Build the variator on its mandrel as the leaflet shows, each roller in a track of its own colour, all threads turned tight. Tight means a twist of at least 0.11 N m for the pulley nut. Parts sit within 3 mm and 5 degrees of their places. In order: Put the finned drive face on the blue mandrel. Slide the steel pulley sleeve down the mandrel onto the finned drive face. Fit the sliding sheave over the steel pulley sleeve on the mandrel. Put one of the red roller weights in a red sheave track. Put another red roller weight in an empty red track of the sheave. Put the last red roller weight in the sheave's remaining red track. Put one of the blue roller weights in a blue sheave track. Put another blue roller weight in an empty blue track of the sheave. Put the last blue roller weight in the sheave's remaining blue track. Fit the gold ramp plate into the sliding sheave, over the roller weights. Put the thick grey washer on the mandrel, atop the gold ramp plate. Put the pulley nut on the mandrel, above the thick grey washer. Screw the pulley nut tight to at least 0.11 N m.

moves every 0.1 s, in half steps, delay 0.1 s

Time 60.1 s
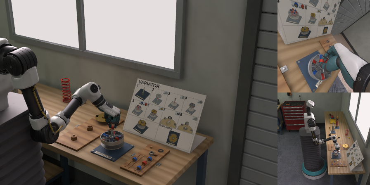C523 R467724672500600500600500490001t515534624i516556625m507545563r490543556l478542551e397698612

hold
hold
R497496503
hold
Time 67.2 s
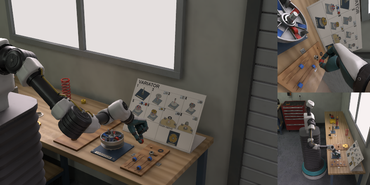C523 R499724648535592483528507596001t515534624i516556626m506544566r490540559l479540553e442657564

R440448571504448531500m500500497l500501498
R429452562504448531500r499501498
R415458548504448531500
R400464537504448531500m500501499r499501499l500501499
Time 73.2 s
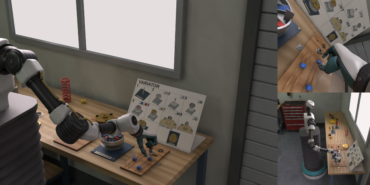C523 R510740637522596484558500581014t515527624i515567625m507544574r490540566l479539560e435668567

R506522492499500498500
R506528492t500504500i500496500
R506524495t500503500i500496500
R502516496t500503500i500496500
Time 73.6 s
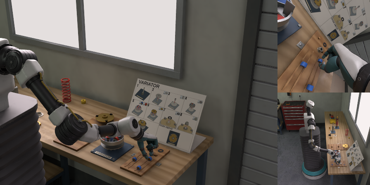C523 R511745635523596484558500581008t515531624i516563625m507544574r490540566l479539560e433672570

R500504500500498500500t500503500i500496500
Rt500503500i501495500
Rt500503500
Rt500501500i500497500
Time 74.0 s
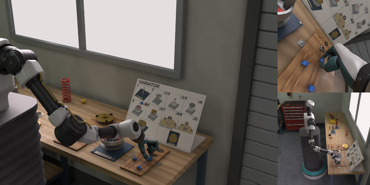C523 R511747635523596484557500582003t515534624i516559626m507544574r490540566l479539560e433672570

R498492501t500503499i500496499l500500499
R493472504t501508498i501492497m500500497r500500497l500500498
R485448510500502500500t501511497i502489496l500500497
R463424524503502503500i502490496m500500497r500500497
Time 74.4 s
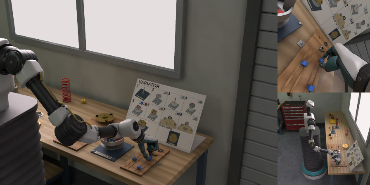C523 R511744636523596484557500582002t515534624i516557625m507544573r490540565l479539558e434669568

R439416540504502507500t501512496i502489496m500500497r500500497l501500497
R419418553506500510500m500500497r500500497
R411426559509500513500m500500497r500500497l501501498
R408434562510500515500t501511497m500500497r500500497l500500498
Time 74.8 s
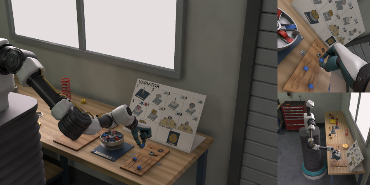C523 R499728643518597487558500581000t515535624i516557625m507544569r490540561l479539555e441656561

R405440565512500516500
R402446564510500518500m500500497r500501497l500500498
R402452564509502516500
R402458567509502513500m500500497l500501498
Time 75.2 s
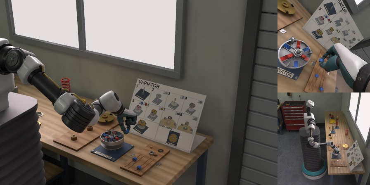C523 R480717656508600494558500581001t515535624i516557625m507544566r491540558l479540553e440657562

R404466566508500512500
R420484554505500509500m500501498r499501499l500501499
R444504539504500505500
R469528522
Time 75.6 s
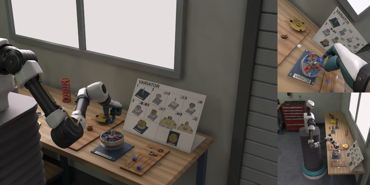C523 R463712667501600499559500581001t515535624i516557625m507545563r490541557l478541551e423681573

R488546511r500502499l500501499
R497552503
R500548500
R500530500
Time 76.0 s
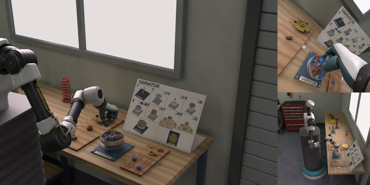C523 R460721669500600500559500581001t515535624i516557625m507545563r490543556l478542551e414688577

R498514501
hold
hold
hold
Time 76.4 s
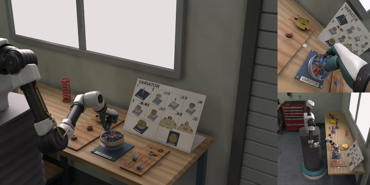C523 R460724669501600500559500581001t515535624i516557625m507545563r490543556l478542550e412689577

R498504501498502501500
R497512503498504501500
R497518503500504500500
R497520503
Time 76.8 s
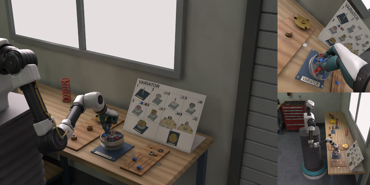C523 R460727669500600500560500580001t515535624i516557625m507545563r490543556l478542550e411690579

R498522501t502511496i501490496
R498524501
R498522501
R498520501
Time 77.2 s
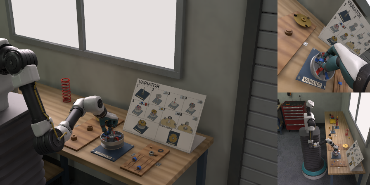C523 R460732669500600500561500580001t516536624i516558625m507545563r490543556l478542550e408691579

R498512501
hold
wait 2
Rt501505499i501495499
Rt500499500i500499500
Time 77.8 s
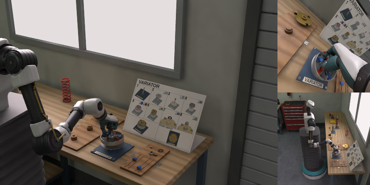C523 R460733669500600500561500580001t516536624i516558625m507545563r490543556l478542550e407691580

Rt500498500i500502500
Rt500496500i499504500
Rt500494500i499508500m500500502r500499502l500499501
R500494503t500494500m500499506r500496504l501498505
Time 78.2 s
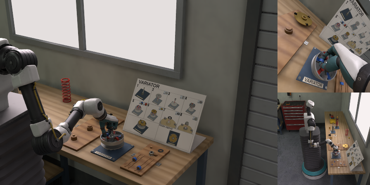C523 R460733669500600500561500580006t516532624i516561625m507545563r490543556l478542550e407691580

R500478503m500499504r500499505l500498504
R500454500m499499507r500499503l501498506
R508426488496500495500r500501505
R517414474493500492500m500500505l501500504
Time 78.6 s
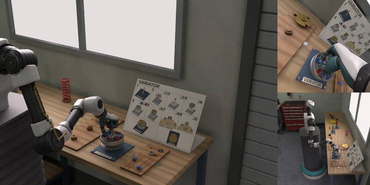C523 R460728669500600500561500579013t515527624i515567626m506544570r490541561l478539556e412689577

R530426455491500487500m500500502l500500502
R539448439487498482500m500500502r500500502l500500502
R544472432484498479500
R547490432483498478500
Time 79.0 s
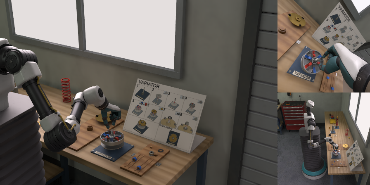C523 R467715659510599493560499580013t515527624i515567626m506543573r490541565l478539559e430670563

R547506432482500476500m500500501r500499501
R549520428479498473500
R553534421476498470500
R558550417475498469500
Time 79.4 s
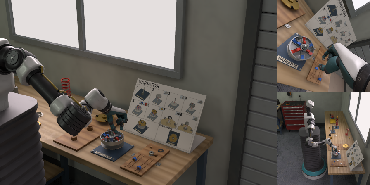C523 R478717644527594481559500581013t515527624i515567626m506543574r490540566l478539560e442647556

R558560415477498467500
R552572420478498469500
R546580428481498472500
R532582448486500481500
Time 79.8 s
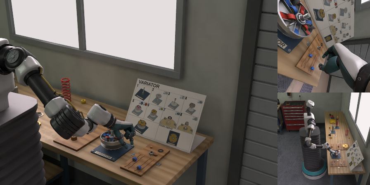C523 R490729627546583467558500581013t515527624i515567626m506543574r490540566l478539560e427662552

R519570470489500488500
R509546489495500494500
R503522497
hold
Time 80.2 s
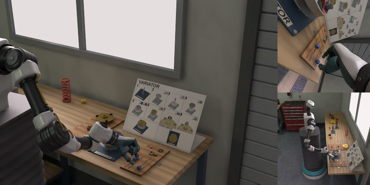C523 R494742621552577463558500581013t515527624i515567626m506543574r490540566l479539560e418672555

hold
hold
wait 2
R501496504
hold
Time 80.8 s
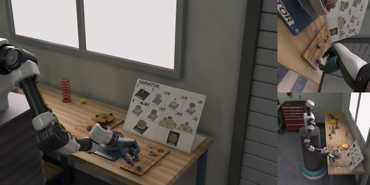C523 R494742620552577463558500581013t515527624i515567626m506543574r490540566l479539560e418672555

hold
hold
R506508498t499504500i500495500
R515518492
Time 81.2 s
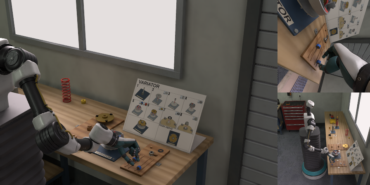C523 R495742620552577463558500581012t515528624i515566626m506543574r490540566l479539560e418672556

R518522490t500504500i501494500
R515518492t500503500i501494500
R507510496t500503500i500494500
R503504500499498498500i500494500
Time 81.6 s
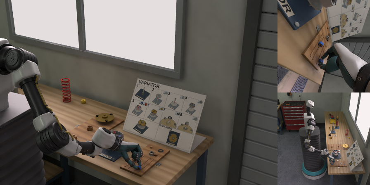C523 R497747618552577463558500581004t515532624i516559626m506543574r490540566l479539560e418674557

Rt500503501i501494500
Rt500501500i500497499
Rt501506498i501493497m500500499r500500499l500500499
R500494503t501510496i502490495m500500497r500500497l501500497
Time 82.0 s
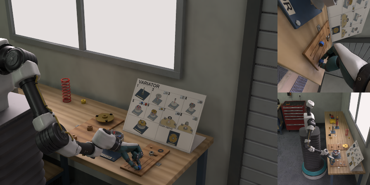C523 R498747618553576463557500582003t515532625i516556626m506543574r490540566l478539560e418674557

R501474507t501512496i502489496
R500450518500498503500m500500497r500500497l501501497
R499430544502486511500m500500497r500500497l501501497
R497424569503472521500m500500497
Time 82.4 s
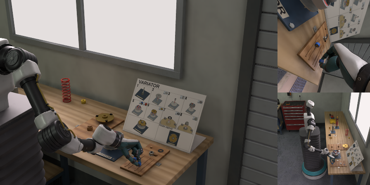C523 R498739622552578465555501584001t515533624i516556625m506544570r490540562l479540556e423668555

R492430584502460530500t502511497m500500497r500500497l500500498
R486444584502454533500m500500497r500500497l500500498
R479454579502452536500
R477460574502454536500m500500497r500501498l500501498
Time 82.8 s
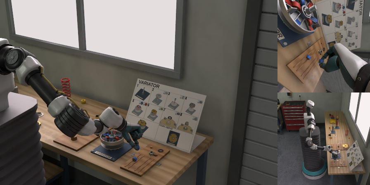C523 R495728638543588480527508596001t515534624i516556625m506544567r491540559l479540553e442649557

R476468564504460531500
R477474552504464529500m500500497r499501498
R476478548504468526500
R471480549501466526500m500501498r499501499l500501499
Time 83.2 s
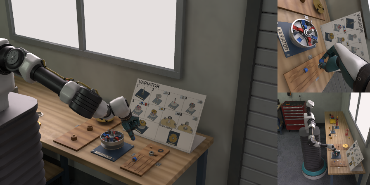C523 R491724650528596491500509600001t515534624i516556626m506544564r490541557l479541552e450639564

R463482551502464527500
R451484559502460530500
R437488568504456531500r500502499
R432500565504460529500
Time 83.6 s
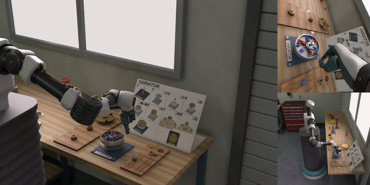C523 R481721661511599498473505596002t515534624i516556626m506545563r490542556l478542551e447655571

R443514550503472521500
R461518529501486513500
R479512513500494506500
hold
